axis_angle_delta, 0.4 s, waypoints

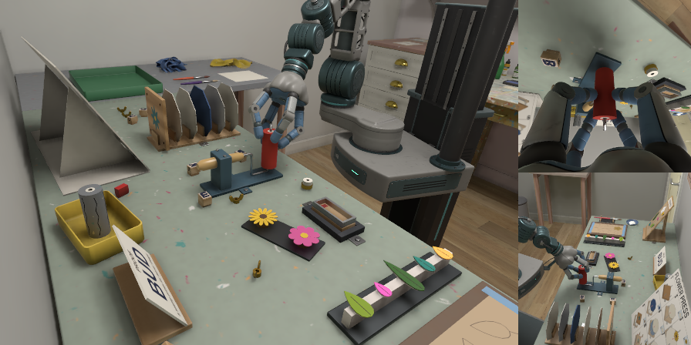R 438 113 99, 45 45 -77, -10 89 45, 39, tips 0 -30 157, 30 0 157, 0 28 156, -27 0 156. Camera 688 820 411, -27 -84 -48, -96 28 4

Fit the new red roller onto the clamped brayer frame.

position: 0.0 0.0 -0.2; gripper: 2.4; thumb: 0.0 0.6 -0.2; index: -0.9 -0.1 -0.4; middle: 0.1 -0.8 -0.3; ring: 0.6 -0.1 -0.2
